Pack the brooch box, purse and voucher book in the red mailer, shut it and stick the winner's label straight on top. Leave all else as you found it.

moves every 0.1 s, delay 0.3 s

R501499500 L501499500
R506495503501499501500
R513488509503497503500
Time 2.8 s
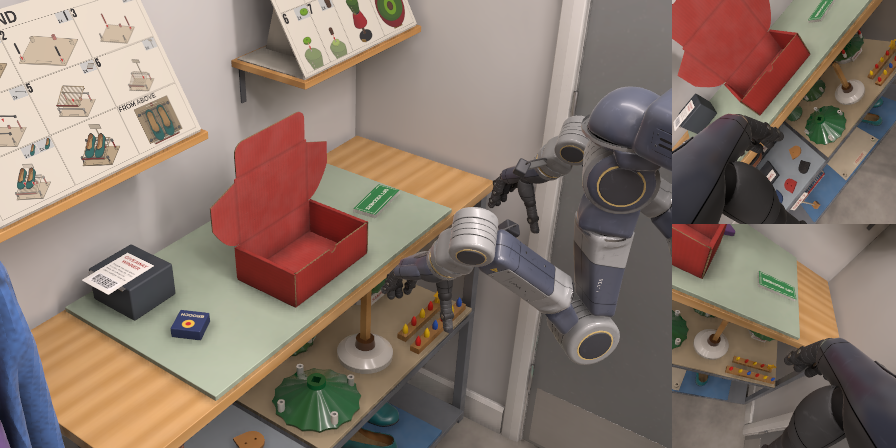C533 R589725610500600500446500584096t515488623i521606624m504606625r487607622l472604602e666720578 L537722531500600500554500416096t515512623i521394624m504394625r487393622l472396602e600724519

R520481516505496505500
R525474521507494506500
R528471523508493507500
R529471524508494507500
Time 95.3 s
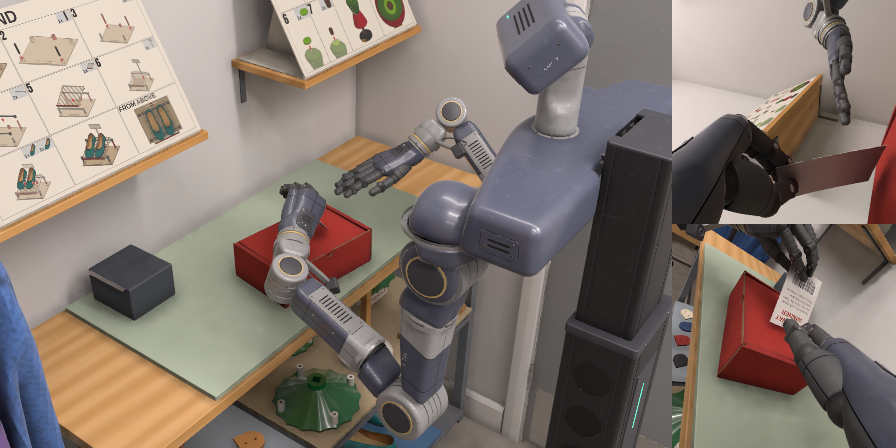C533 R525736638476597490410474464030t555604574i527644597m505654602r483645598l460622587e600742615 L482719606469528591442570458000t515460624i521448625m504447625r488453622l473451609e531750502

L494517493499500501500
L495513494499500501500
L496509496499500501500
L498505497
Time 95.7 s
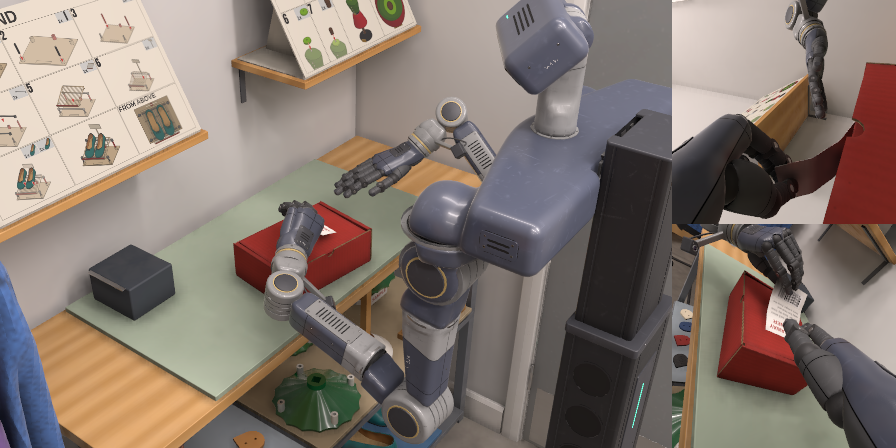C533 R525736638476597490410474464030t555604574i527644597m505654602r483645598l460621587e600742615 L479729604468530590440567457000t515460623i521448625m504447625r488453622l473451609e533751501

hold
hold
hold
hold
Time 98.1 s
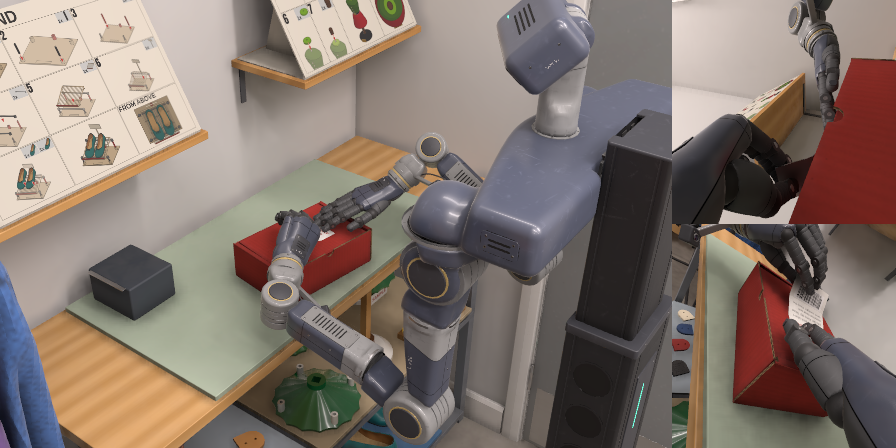C533 R513750626474596490410472465032t555604574i527645595m505657598r482647596l460622587e600747603 L478730603468530590440567456000t516460624i521448625m504447625r488453622l473451609e533751501

R491503490m500497503r500497504 Lt500497499i500503499
R493503491i500497503r500496505 Lt500499500i500501500m500501500
R495504493m500495505l500501498 Lt500501500i500499500m500499500r500499500l500499500
Ri501497503r501497504l500502498 Lt500502500i500498500m500498500r500497500l500497500
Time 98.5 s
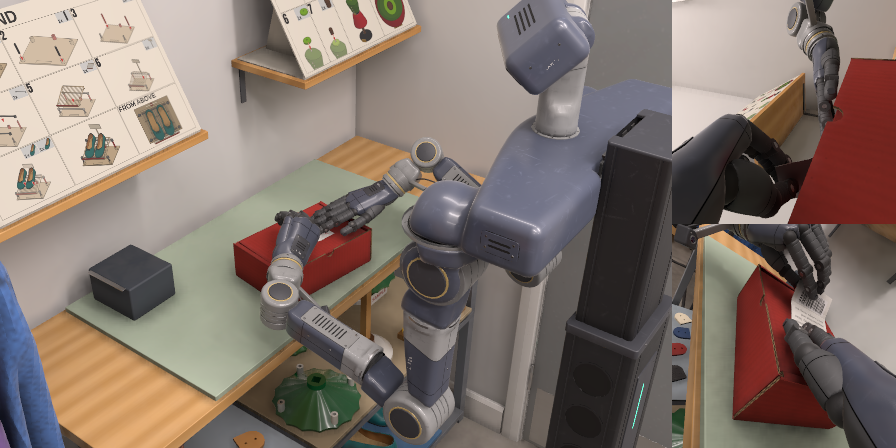C533 R509750623473596490411471466032t555604574i526645595m504657598r482647595l460622586e599747602 L478730603468530590440567456000t516460624i521448625m504447625r488453622l473451609e533751501

R499504496501499497500r501496504l500502497 Lt500503500i500496500m500496500r500496500l500496500
R499504497i501498503m501493508r502496504 L498499497t500505500i500495500m500495500r500495500l500495500
Rm502493508r502496504 L496499496t499506500i500493500m500494500r500492500l500491500
Ri501497503m502492508 L495498495t499507500r500492500
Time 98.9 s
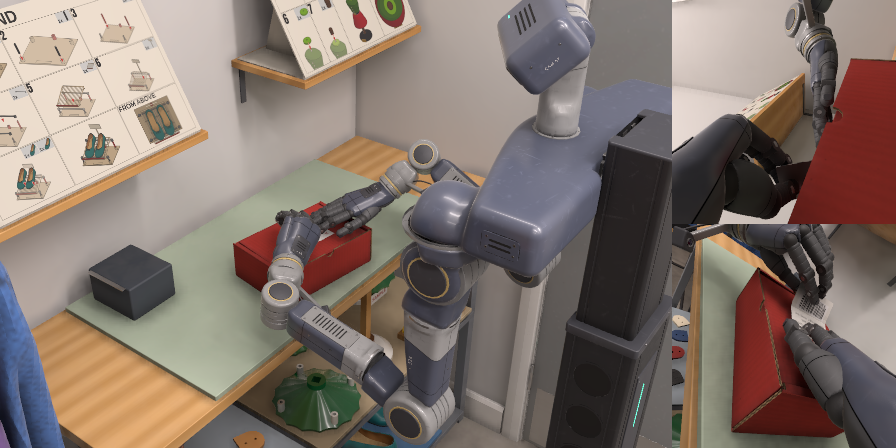C533 R508750622472596490411470466031t555604574i526643596m503655599r481646596l460623586e599747602 L478730603468530590440567456001t516462624i521446625m504445625r488450622l473448609e533751501

Ri501498503m502495506 L495498494t498506500r500492500l500494500
Ri501498502m502495506 L495498494501500500500l500495500
Rm502492509 L496498495t495504500
Rm502494507r500496504 L497499496t494503501l500498500
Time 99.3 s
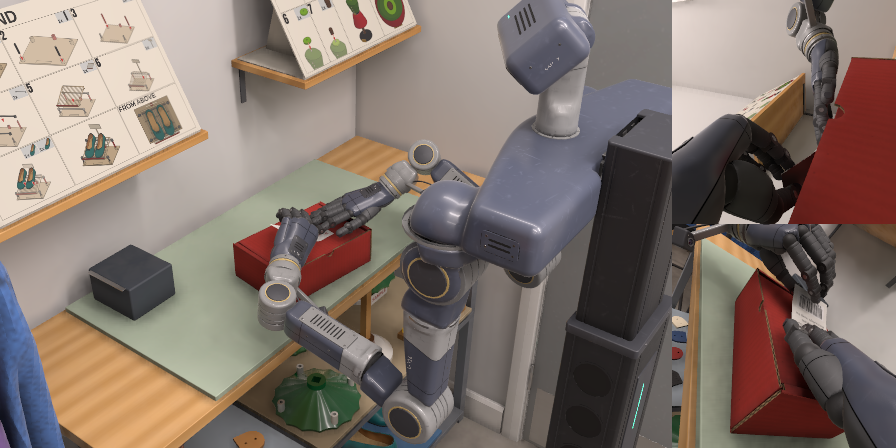C533 R507750622472595490411470466030t555604574i527643597m504654600r483645597l460622587e599747602 L477730602469530590439567457013t519468624i521440625m504439625r488442621l473440609e533751501

Rr500496504 L496499496t493503501
Ri501499501m502494507 L496499496
Rr500496505 L496498496t493502500
Ri500499500m501493508r500497504 Lt493502500
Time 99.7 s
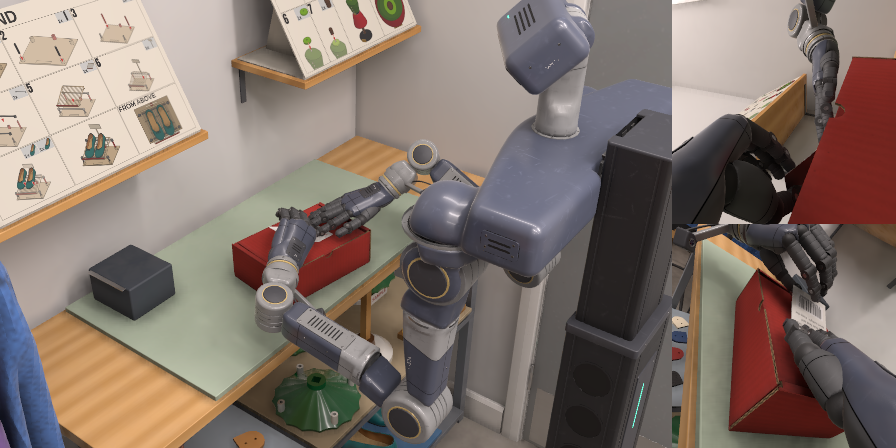C533 R507750621472595490411470465030t555604574i527643598m504654600r483645597l460622587e599747602 L476730601469530590439567457015t518469624i521439625m504439625r488439621l473437609e532750501

Ri500499500r500496505 L497498496t493502500
Ri500499500r499496504 L497499496t493502500
Ri500499499m501493508 L496499496
Ri500499499m501493508 Lt501498500
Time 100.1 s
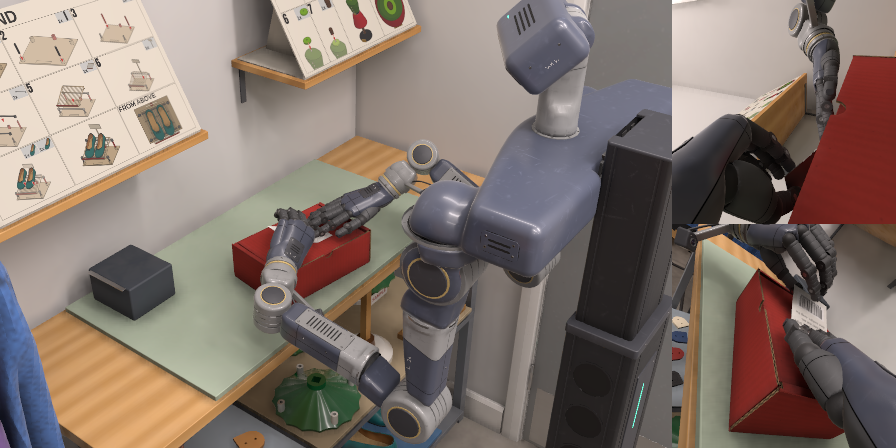C533 R507750621472595490411470465030t555604574i527643598m505654601r483645598l460622587e599747602 L476730601469530590439567457015t514470625i521439625m504439625r488439621l473437609e532750501

Ri500500498 L499500499t504497500
Ri500501496r499497503 L500500499t505497500
Ri500502495m501492508 L500499499t503498500
Ri500502495
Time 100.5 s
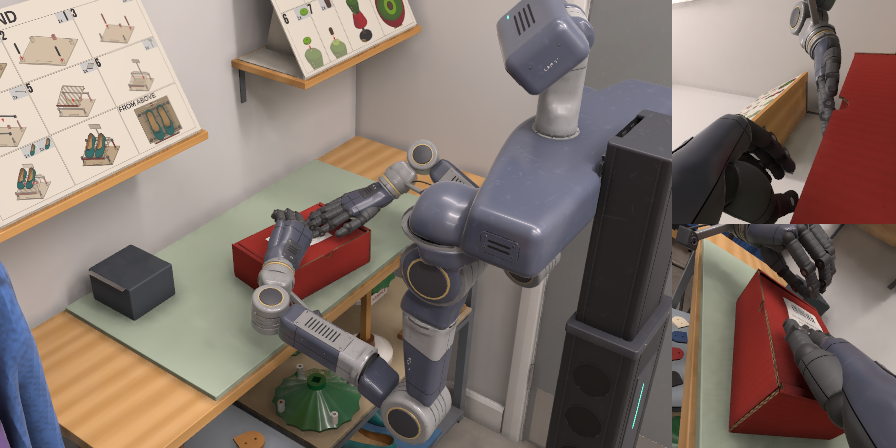C533 R507750621472595490411470465030t555604574i527643598m504654601r483644598l460622587e599747602 L474730600469530590440567457015t512469625i521439625m504439625r488439621l473437609e532750501

Ri500501499
Ri500498503r499496504
Ri500498504r499496505
Rm501491509
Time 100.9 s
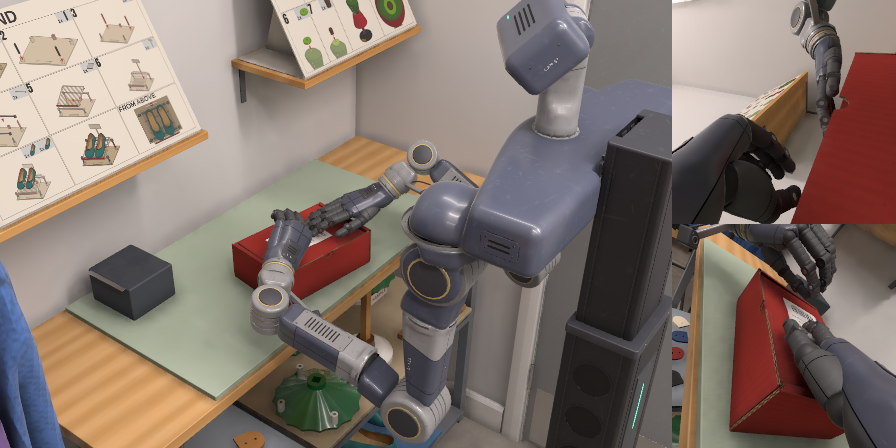C533 R507750621472596490411470465031t555604574i527645593m504655600r483645597l460622587e599747602 L474730600469530590440567457013t515467625i521439625m504439625r488439621l473437609e532750501

Ri500501500m501491510
Ri500500501m501490510
L500501500
hold
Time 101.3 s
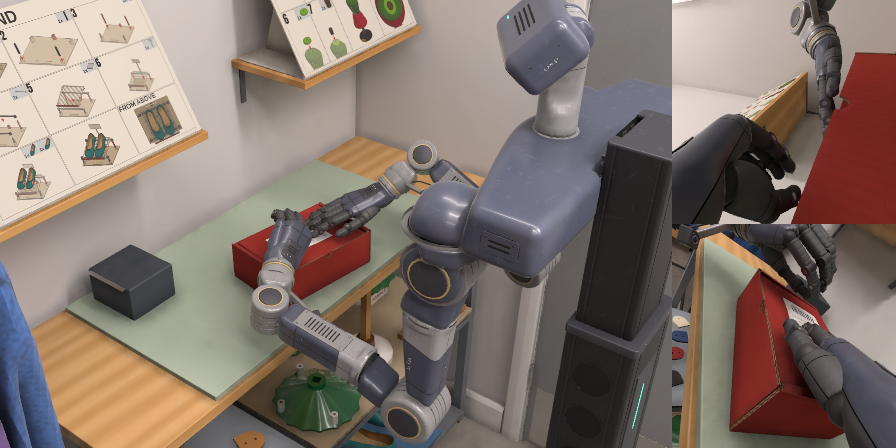C533 R507750621472596490411470465031t555604574i527644596m504654601r482645597l460622586e599747602 L474730600469530590440567457013t515467625i521439625m504439625r488439621l473437609e532750501

Rl500501499
Ri499497503m501490510l500502498
Rr499497504
R501505499i499498502m502490511l499502497 L499496498
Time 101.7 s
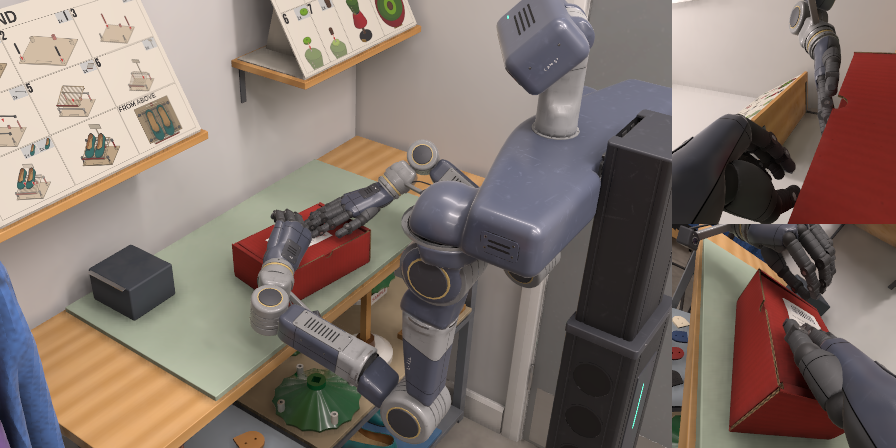C533 R507750621472595490411470465030t555604574i527644597m504654601r482645598l460622586e599747602 L474730600469530590440567457013t515467625i521439625m504439625r488439621l473437609e532750502

R498506497i500501498r499496504 L496491494
R495506494i500500499r500493507 L494484490t500508500i500491500m500491500r500491500l500491500
R493506490r499497502 L492476488t500517500i500483500m500484500r500483500l500487501
R491507488m501491509r500498502l500501498e497497507 L492470488t500524500i500476500m500482501r500476500l499477500
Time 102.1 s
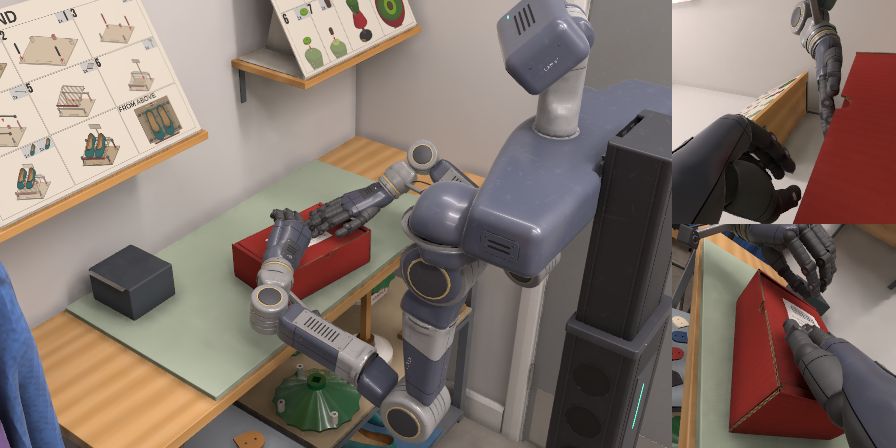C533 R507750621472595490411470465030t555604574i527643597m504654602r482644599l460624585e598747602 L474728599469530590440567457013t515467625i521439625m504439625r488439621l473437609e531750502

R490507487r501499501 L494465490t500527500i500474500m500479501r500480501l500479498
R491507488m501492508r501499501 L497466492t500524500i500474500m500473500r500479500l500480495
R491506488l500501499 L500473495t500522498i500482499m500475499r500480500l501485494
R491506488m502491508r501499501l500502498 L501483497m500483499l500489496
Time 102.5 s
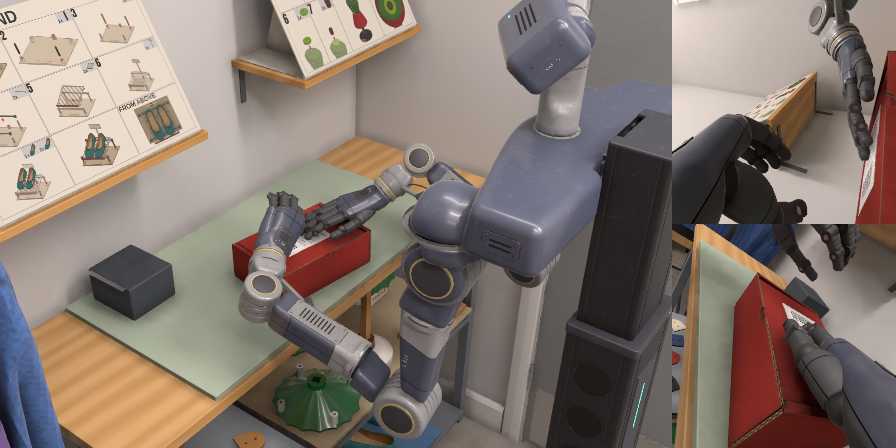C533 R503750618471595490411469466029t555604574i527643597m504653603r481644599l460623586e598747602 L471716594469530590440567457059t515491625i521415626m504419626r488416622l472414610e527749504

R491506488r502499501l500501498 L501493499i500496498r500491499
R491505488501499495500l500502498 Lr500496499l500496498
R492502489m503490510 L500500499
R495496492m503491509r501498502l499501498
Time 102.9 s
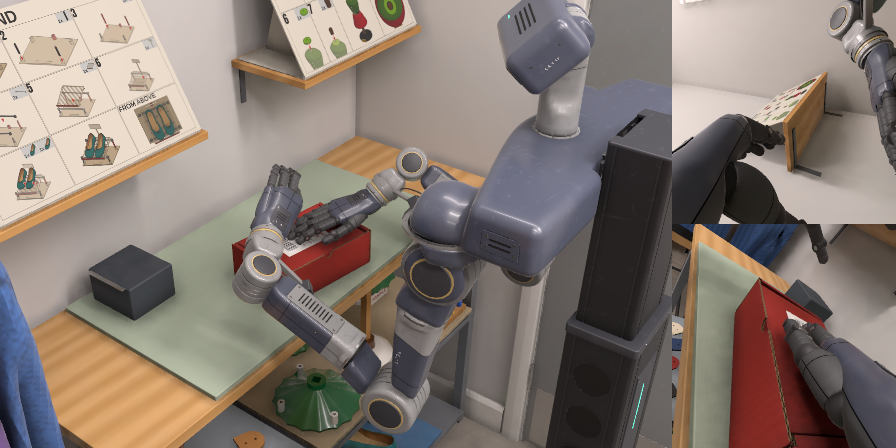C533 R499750614471595490411470466030t555604574i527643596m504653602r482644598l460623585e597747603 L471707593469530590439567457096t515512623i521400626m504394625r488396622l472398604e524749505

R499488495l499501498
R506483500m503494506r500501499
R516481508m501498503r499502498l500501499
R528481515m499506495l500502498
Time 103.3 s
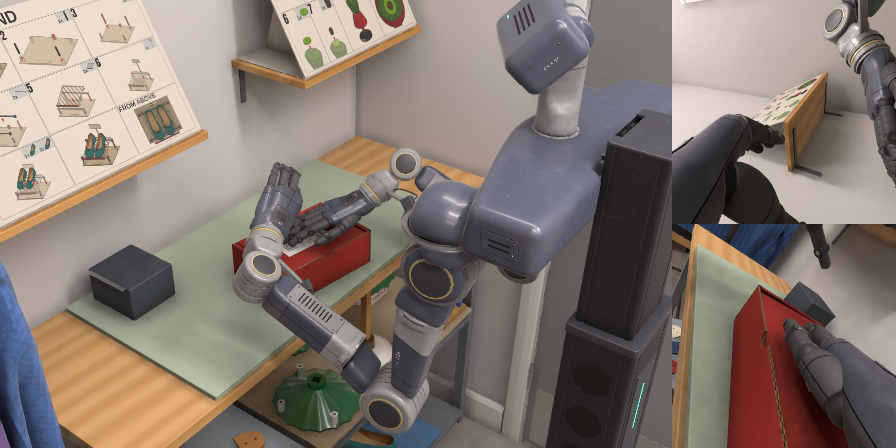C533 R497747611473596490410472466027t555604574i527643596m505648607r483643599l460622586e594746605 L470708593469530590440567457096t515512623i521399626m504394625r488394621l472396602e524749505

R537483521m498508493l500501498
R542485524m498506493l500502497
R543486525m499503496
R543486525l500501499
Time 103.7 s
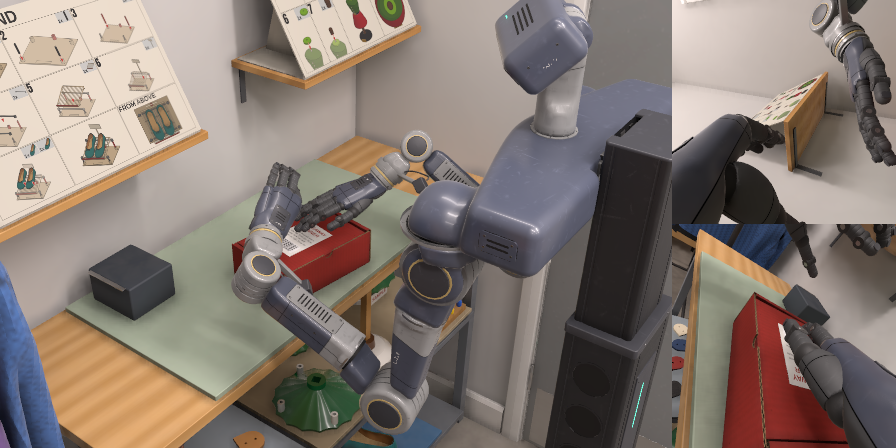C533 R508740617475596491410473465028t555604574i527643596m506650606r482645598l460623585e596745607 L470708593469530590440567457096t515512623i521399626m504394625r488394621l472396602e524749505

R543486524m500499500
R538488521m500499500l499501498
R530490517m500504495l499502497
R519493511
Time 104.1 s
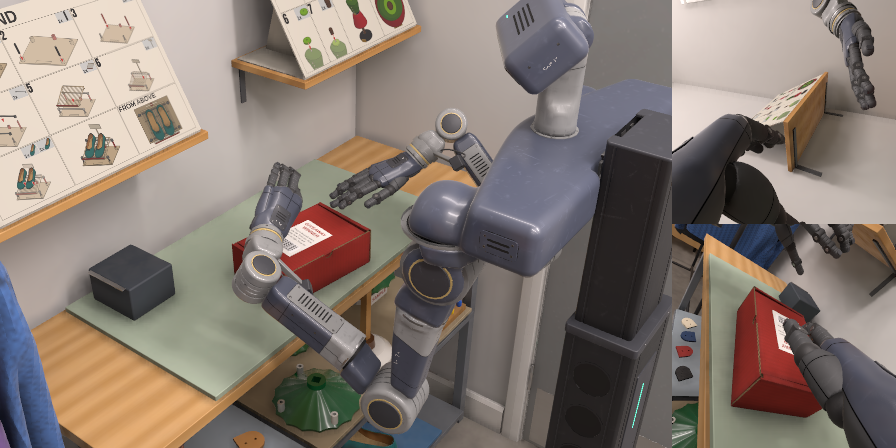C533 R527734628475596491410473465028t555604574i527643596m505650607r482645597l460623586e601745608 L471708593469530590440567457096t515512623i521399626m504394625r488394621l472396602e524749505

R508497504l500501498
hold
Rm500499500
hold
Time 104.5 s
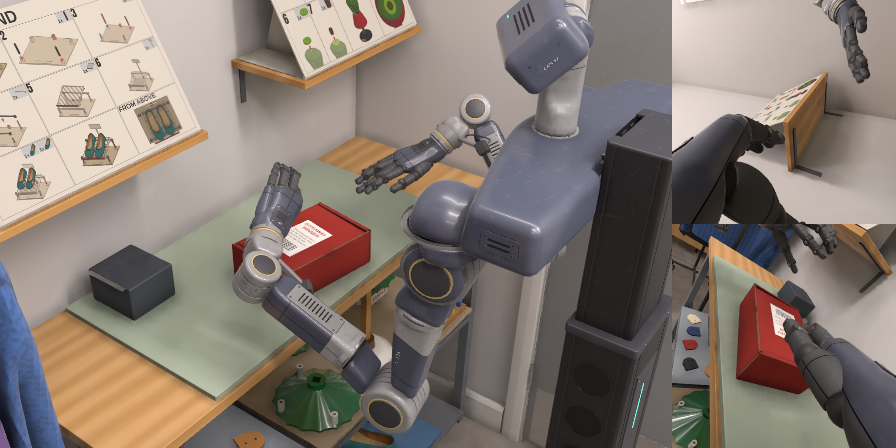C533 R536731633475596490410473465028t555604574i527643596m505651606r482645597l460623586e603744611 L471708593469530590440567457096t515512623i521399626m504394625r488394621l472396602e524749505

Rm500499500
Rm500506493
hold
Rm500506493
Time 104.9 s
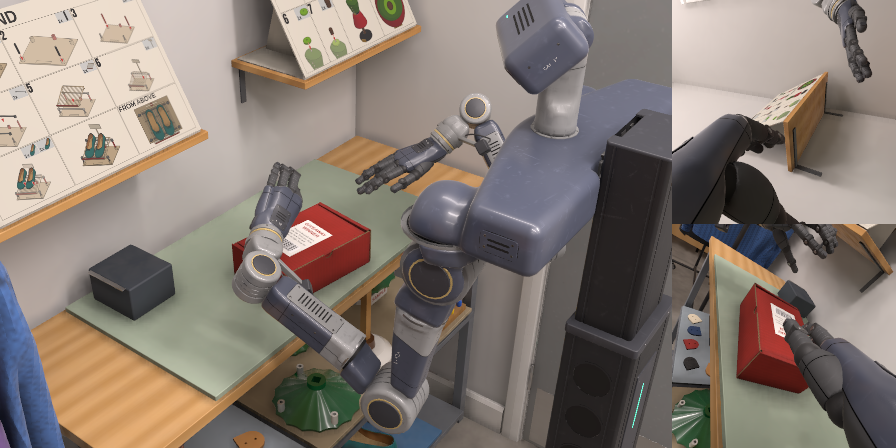C533 R536731633475596490410474465026t555604574i527643596m505647610r482645597l460621587e603744611 L471708593469530590440567457096t515512623i521399626m504394625r488394621l472396602e524749505

hold
Rm500499500
hold
Rm500503495
hold
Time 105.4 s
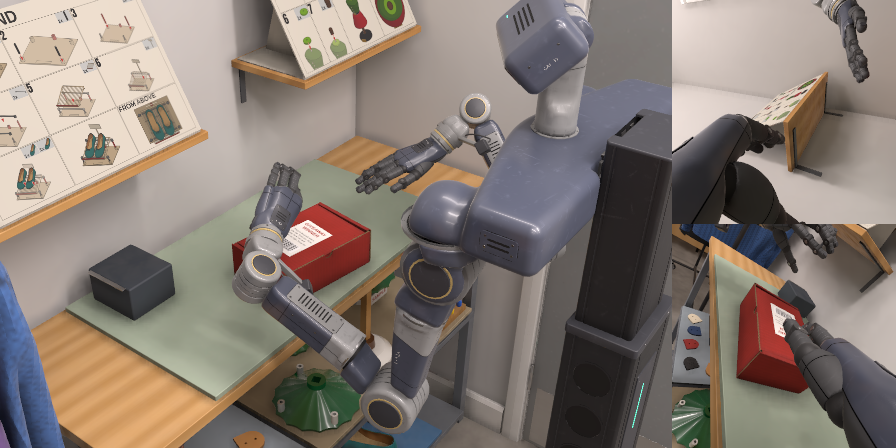C533 R536731633476596490410474465028t555604574i527643596m505650607r482645597l460621587e603744611 L471708593469530590440567457096t515512623i521399626m504394625r488394621l472396602e524749505

hold
hold
hold
hold
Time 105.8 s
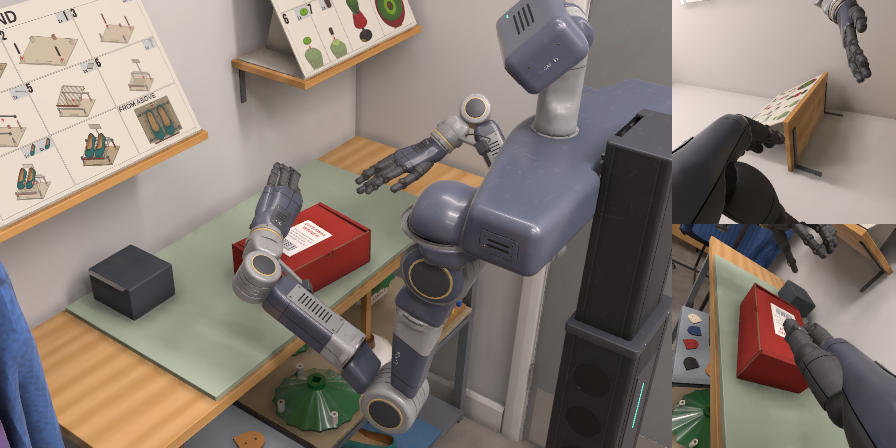C533 R536731633475596490410474465028t555604574i527643596m505650607r482645597l460621587e603744611 L471708593469530590440567457096t515512623i521399626m504394625r488394621l472396602e524749505

hold
Rm500499500
Rm500503496
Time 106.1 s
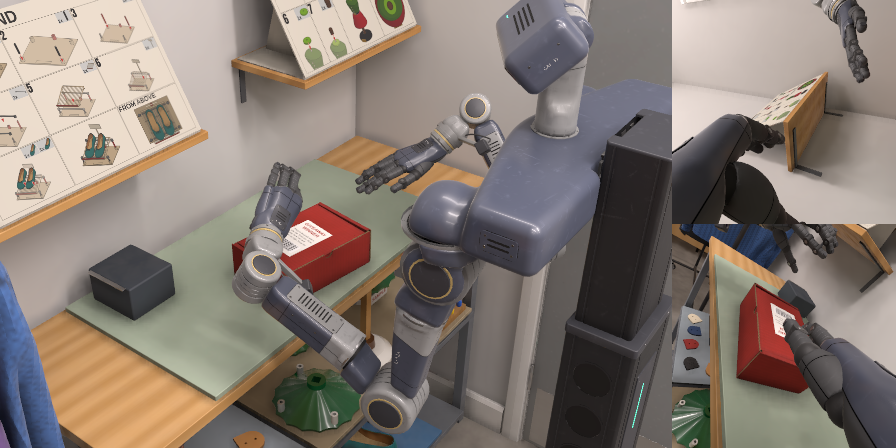C533 R536731633475596490410474465028t555604574i527643596m505650606r482645597l460622587e603744611 L471708593469530590440567457096t515512623i521399626m504394625r488394621l472396602e524749505

Rm500504495
hold
hold
hold
hold
Rm500499500
Rm500503496
done
